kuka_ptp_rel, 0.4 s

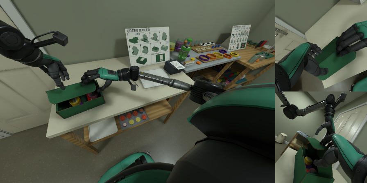R joints 50 50 -57 97 -26 39 86, 503 -26 144, 17 78 -60, 13 59 80, 66, tips 16 8 125, 21 88 126, 5 91 125, -13 85 121, -27 86 109. L joints 70 27 -47 103 47 -103 45, 526 71 197, -17 0 -99, -98 13 17, 60, tips 15 -10 124, 21 -85 125, 4 -85 125, -12 -85 122, -28 -87 109. Torso joints 235. Base. Head -30 42. Camera 129 -42 483, 55 -37 -75, -50 -87 7

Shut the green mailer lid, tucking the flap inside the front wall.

R: PTP_REL {A1 -0.23, A2 -0.08, A3 0.01, A4 -0.11, A5 0.02, A6 0.05, A7 -0.21}
R: GRIP(67.8)
R: SET_thumb({thumb_x -0.9, thumb_y -5.8, thumb_z -1.0})
R: SET_index({index_x 0.0, index_y 1.7, index_z -1.0})
R: SET_ring({ring_x -0.2, ring_y 6.1, ring_z 0.1})
R: SET_little({little_x 0.0, little_y 5.0, little_z -1.0})
L: PTP_REL {A1 4.99, A2 -4.36, A3 -5.12, A4 -8.31, A5 3.03, A6 -3.41, A7 6.99}
L: GRIP(60.5)
SET_torso({t1 1.3})
